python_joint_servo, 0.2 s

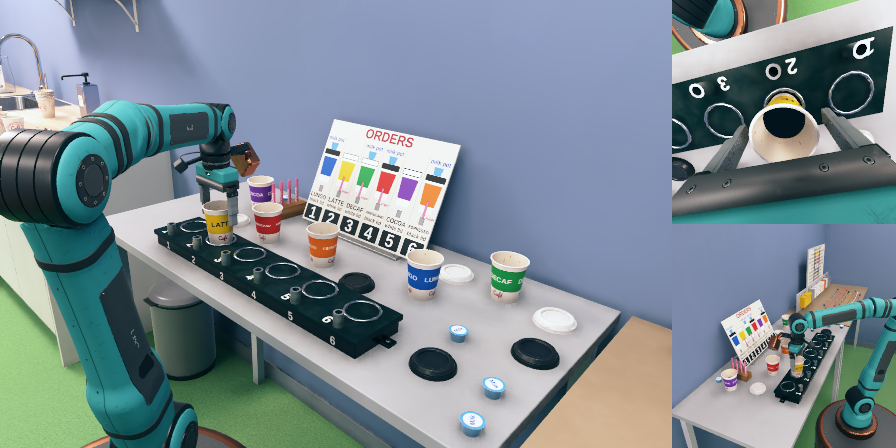R joints -58 -19 117 0 82 35, 273 335 109, 0 0 -100, -39 92 0, 100. Base. Camera 60 -871 572, 37 85 -37, 92 -39 2
arm.servo_j([-1.007, -0.336, 2.050, 0.000, 1.430, 0.606])
arm.gripper.move(0.100)
base.move(0.000, 0.000, 0.000)

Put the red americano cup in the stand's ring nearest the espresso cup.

arm.servo_j([-1.008, -0.336, 2.048, 0.000, 1.432, 0.607])
